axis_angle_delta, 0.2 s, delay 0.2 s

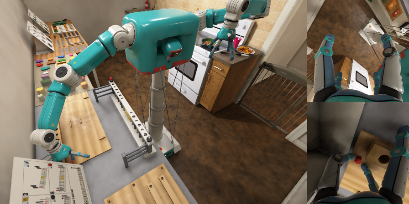R 255 -716 24, 19 14 -97, -90 42 -12, 26, tips 0 -20 123, 96 0 108, 0 20 123, -97 0 108. L 330 151 446, 0 0 -100, 0 -100 0, 126, tips 0 73 123, 73 0 123, 0 -73 123, -73 0 123. Base. Camera 738 -544 764, -60 41 -69, 54 84 3

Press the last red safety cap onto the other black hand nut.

right position: -0.1 -0.1 0.0; gripper: 1.4; thumb: 0.0 0.6 0.0; index: 0.0 0.0 0.0; middle: 0.0 -0.5 0.0; ring: 0.0 0.0 0.0
base: 0.0 0.0 0.0
